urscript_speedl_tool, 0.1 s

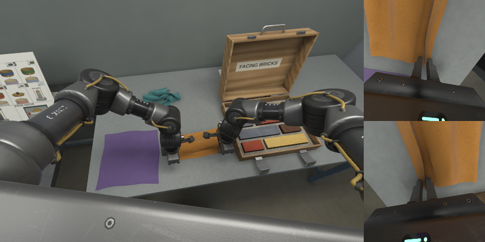R 186 764 330, 0 100 1, -15 -1 99, 11. L -41 764 287, 0 100 0, 16 0 -99, 13. Base. Head 7 57. Camera 777, 0 84 54, 100 0 0

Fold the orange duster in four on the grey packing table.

speedl(in_tool([0.004, 0.001, -0.005, 0.00, 0.00, 0.00]), a=5) # right
rq_move(234) # right
speedl(in_tool([-0.001, 0.002, -0.005, 0.00, 0.00, 0.00]), a=5) # left
rq_move(231) # left
set_base([0.000, 0.000, 0.00])
set_head([0.00, 0.00])
